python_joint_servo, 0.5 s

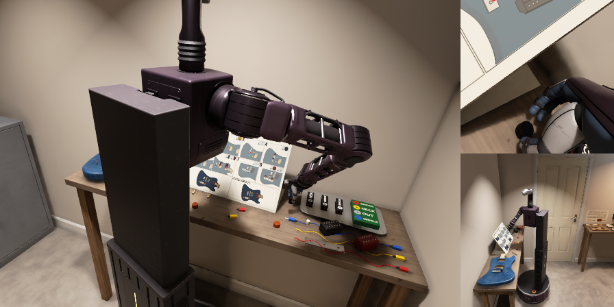R joints 74 41 -126 87 22 -12 66, 492 -150 28, 0 0 -100, 77 63 0, 29, tips 12 19 104, 20 60 105, 5 60 105, -8 33 55, -18 33 50. Torso joints 835. Base. Camera -400 -476 657, 72 54 -44, 63 -78 7
arm.servo_j([1.289, 0.720, -2.204, 1.513, 0.391, -0.215, 1.150])
arm.gripper.move(0.029)
arm.move_thumb(0.012, 0.019, 0.104)
arm.move_index(0.020, 0.060, 0.105)
arm.move_middle(0.005, 0.060, 0.105)
arm.move_ring(-0.008, 0.033, 0.055)
arm.move_little(-0.018, 0.033, 0.050)
torso.move(0.835)
base.move(0.000, 0.000, 0.000)

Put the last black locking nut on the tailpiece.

arm.servo_j([1.233, 0.705, -2.167, 1.460, 0.366, -0.202, 1.147])
arm.gripper.move(0.023)
arm.move_thumb(0.012, 0.024, 0.104)
arm.move_index(0.020, 0.056, 0.105)
arm.move_middle(0.005, 0.055, 0.105)
